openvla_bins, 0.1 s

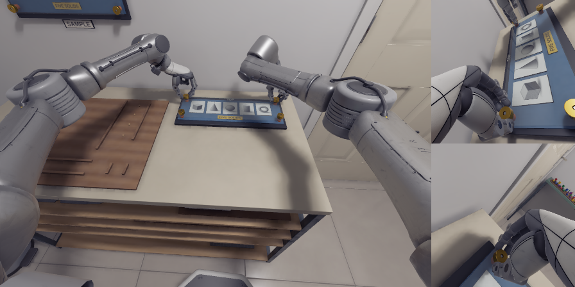R 255 -193 785, 0 67 75, 97 -17 15, 20, tips 16 32 134, 26 69 136, 6 69 135, -11 45 62. L -128 -209 800, 1 67 74, -92 30 -26, 20, tips 16 -32 134, 25 -68 134, 7 -69 135, -11 -45 62. Base. Camera 507, 0 -66 -75

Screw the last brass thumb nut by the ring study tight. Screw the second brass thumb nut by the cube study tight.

128 128 128 129 128 128 55 128 127 128 128 130 128 128 130 128 128 128 128 128 128 128 128 128 128 54 128 129 128 128 127 128 128 127 128 128 128 128 128 128 128
